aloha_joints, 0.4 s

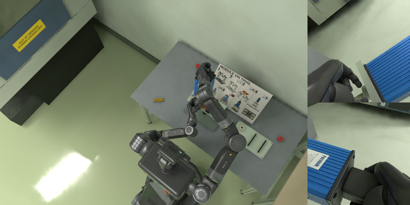R joints 108 0 -64 73 52 -68 -29, 574 132 599, 88 -12 -45, 14 99 1, 23, tips 14 27 123, 21 70 124, 4 59 122, -13 62 121, -28 65 109. L joints 18 11 -45 113 -68 -82 156, 506 136 289, 99 -12 8, -12 -99 -1, 12, tips 15 -28 124, 15 -66 125, 7 -43 74, -10 -40 66, -22 -39 59. Torso joints 325. Base. Camera -125 -210 2026, 23 31 -92, 62 -77 -10
[0.323, 0.191, -0.782, 1.975, -1.191, -1.427, 2.725, 0.12, 0.015, -0.028, 0.124, 0.015, -0.066, 0.125, 0.007, -0.043, 0.074, -0.010, -0.040, 0.066, -0.022, -0.039, 0.059, 1.886, 0.000, -1.114, 1.274, 0.915, -1.178, -0.500, 0.24, 0.014, 0.027, 0.123, 0.021, 0.070, 0.124, 0.004, 0.059, 0.122, -0.013, 0.062, 0.121, -0.028, 0.065, 0.109, 0.325, 0.000, 0.000, 0.000]

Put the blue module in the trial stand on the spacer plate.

[0.371, 0.102, -0.762, 1.970, -1.197, -1.563, 2.583, 0.00, 0.014, -0.036, 0.124, 0.016, -0.058, 0.125, 0.007, -0.043, 0.074, -0.010, -0.040, 0.065, -0.021, -0.039, 0.059, 1.901, -0.014, -1.108, 1.250, 0.925, -1.184, -0.511, 0.08, 0.019, 0.056, 0.112, 0.021, 0.049, 0.118, 0.005, 0.058, 0.121, -0.013, 0.062, 0.121, -0.027, 0.065, 0.109, 0.325, 0.000, 0.000, 0.000]
